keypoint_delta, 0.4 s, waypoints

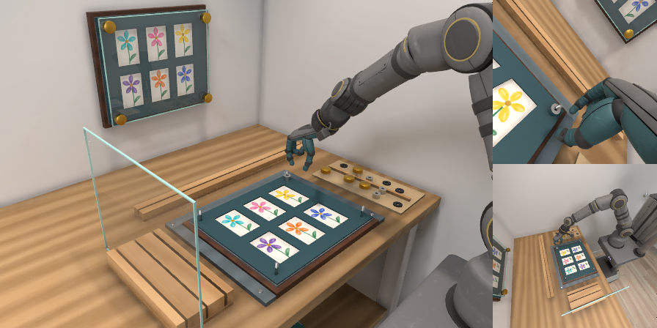R 136 444 877, 1 100 0, -74 1 68, 16, tips 13 19 104, 13 59 106, 6 37 61. Base. Camera 511, 1 45 89, 100 -2 0

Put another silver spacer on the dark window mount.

R664513459508499514491500485t500500500m499500501 B500500500
